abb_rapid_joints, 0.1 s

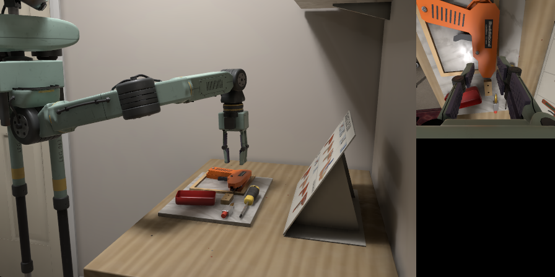R joints -3 104 -88 84 -79 92 -16, 636 414 116, 5 1 -100, 97 23 5, 41. Torso joints 608. Camera 1294 -687 449, -56 80 -21, 82 57 0
MoveAbsJ [-3.1,103.8,-88.3,83.7,-79.3,92.4,-16.1], vmax, fine, tool0;
g_MoveTo 40.7;
Set_torso [608.2];

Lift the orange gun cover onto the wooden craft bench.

MoveAbsJ [-6.1,102.7,-89.5,82.0,-80.4,90.9,-14.8], vmax, fine, tool0;
g_MoveTo 74.2;
